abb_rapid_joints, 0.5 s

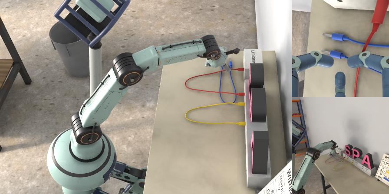R joints -41 22 69 15 55 131, 478 470 902, 8 53 -85, -14 -84 -53, 26, tips 0 -21 133, 18 11 133, -18 10 133. Torso joints 11. Base. Camera 813 -894 2227, -33 60 -73, 93 35 -14
MoveAbsJ [-40.7,21.6,69.1,15.1,55.5,130.9], vmax, fine, tool0;
g_MoveTo 25.6;
Set_thumb [0.0,-20.8,132.8];
Set_index [17.7,10.8,132.9];
Set_middle [-18.3,10.1,132.8];
Set_torso [10.7];
Set_base [0.0,0.0,0.0];

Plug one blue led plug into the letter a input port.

MoveAbsJ [-41.7,24.8,68.3,14.9,53.0,131.3], vmax, fine, tool0;
g_MoveTo 25.4;
Set_thumb [0.0,-21.0,132.6];
Set_index [17.8,9.8,132.9];
Set_middle [-18.1,10.8,132.9];
